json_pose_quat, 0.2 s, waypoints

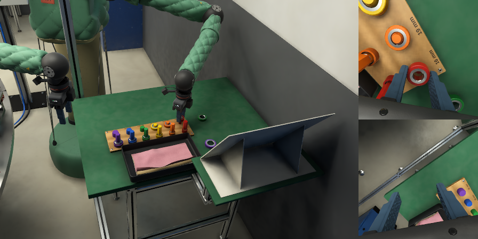R 776 136 1012, 0 0 -100, -99 12 0, 59. L 566 594 832, 0 0 -100, -88 48 0, 34. Base. Camera 1693 437 1771, -76 10 -64, 7 99 7
{"right": {"position": [0.776, 0.136, 1.012], "rotation": [0.002, -0.664, 0.747, 0.001], "gripper": 0.059}, "left": {"position": [0.566, 0.594, 0.832], "rotation": [0.001, 0.510, -0.860, 0.002], "gripper": 0.034}, "base": [0.000, 0.000, 0.000]}

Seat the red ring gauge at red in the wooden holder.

{"left": {"position": [0.566, 0.594, 0.827], "gripper": 0.024}}
